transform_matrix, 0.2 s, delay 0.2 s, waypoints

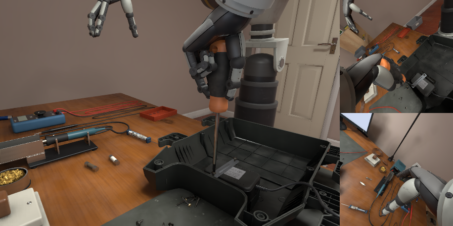R 591 -70 280, 0 0 -100, 100 0 0, 81, tips 13 -10 103, 18 89 104, 3 90 105, -11 90 102, -24 88 86. L 585 238 190, -11 8 -99, 7 99 8, 19, tips 12 -23 104, 20 -54 104, 6 -56 104, -9 -36 47, -18 -35 43. Camera 836 427 254, -61 -73 -30, -77 63 1
right matrix: 0.002 1.000 0.002 0.591 1.000 -0.002 0.001 -0.070 0.001 0.002 -1.000 0.280; gripper: 0.081; thumb: 0.013 -0.010 0.103; index: 0.018 0.089 0.104; middle: 0.003 0.090 0.105; ring: -0.011 0.090 0.102; little: -0.024 0.088 0.086
left matrix: -0.992 0.071 -0.107 0.585 0.062 0.995 0.083 0.238 0.112 0.076 -0.991 0.190; gripper: 0.019; thumb: 0.012 -0.023 0.104; index: 0.020 -0.054 0.104; middle: 0.006 -0.056 0.104; ring: -0.009 -0.036 0.047; little: -0.018 -0.035 0.043

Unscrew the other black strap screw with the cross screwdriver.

right matrix: 0.002 1.000 -0.001 0.594 1.000 -0.002 0.001 -0.069 0.001 -0.001 -1.000 0.279
left matrix: -0.809 -0.569 -0.149 0.582 -0.575 0.818 -0.004 0.240 0.124 0.083 -0.989 0.164; gripper: 0.005; thumb: 0.014 -0.044 0.097; index: 0.019 -0.048 0.102; middle: 0.005 -0.049 0.101; ring: -0.009 -0.036 0.046; little: -0.018 -0.034 0.043
